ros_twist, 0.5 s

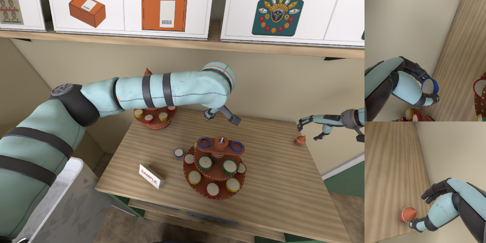R 562 -474 836, 0 0 -100, 77 64 0, 45, tips 12 10 105, 18 68 106, 3 68 105. L 539 -70 951, 11 18 -98, -87 50 0, 32, tips 13 -18 105, 17 -61 105, 3 -62 105. Base. Camera 193 3 1289, 67 5 -74, 6 -100 -1

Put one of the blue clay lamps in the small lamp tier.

right_twist: {linear: {x: 0.000, y: 0.000, z: 0.000}, angular: {x: 0.00, y: 0.00, z: 0.00}}
right_gripper: {position: 0.045}
right_thumb: {thumb_x: 0.000, thumb_y: 0.000, thumb_z: 0.000}
right_index: {index_x: 0.000, index_y: 0.000, index_z: 0.000}
right_middle: {middle_x: 0.000, middle_y: 0.000, middle_z: 0.000}
left_twist: {linear: {x: -0.186, y: -0.082, z: 0.106}, angular: {x: 0.00, y: 0.00, z: 0.00}}
left_gripper: {position: 0.017}
left_thumb: {thumb_x: 0.000, thumb_y: 0.000, thumb_z: 0.000}
left_index: {index_x: 0.000, index_y: 0.000, index_z: 0.000}
left_middle: {middle_x: 0.000, middle_y: 0.000, middle_z: 0.000}
cmd_vel: {linear: {x: 0.000, y: 0.000}, angular: {z: 0.000}}
